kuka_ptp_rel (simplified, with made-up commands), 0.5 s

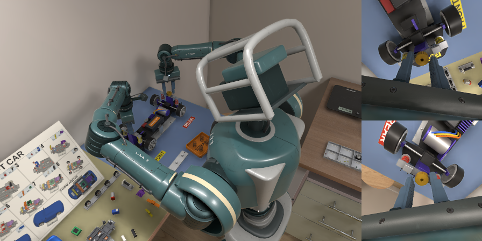R joints 99 39 -103 74 -81 86 -107, 560 -264 137, -1 -1 -100, 64 77 -1, 30. L joints 106 7 -114 67 113 -77 108, 539 22 136, 0 0 -100, -81 59 0, 30. Torso joints 433. Base. Camera -125 494 938, 45 -55 -70, -80 -60 -4

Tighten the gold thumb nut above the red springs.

R: PTP_REL {A1 -0.84, A2 0.08, A3 1.12, A4 -0.23, A5 -0.57, A6 0.28, A7 -51.87}
R: GRIP(0.0)
L: PTP_REL {A1 2.97, A2 -1.63, A3 -5.69, A4 0.08, A5 5.36, A6 3.26, A7 49.73}
L: GRIP(0.0)
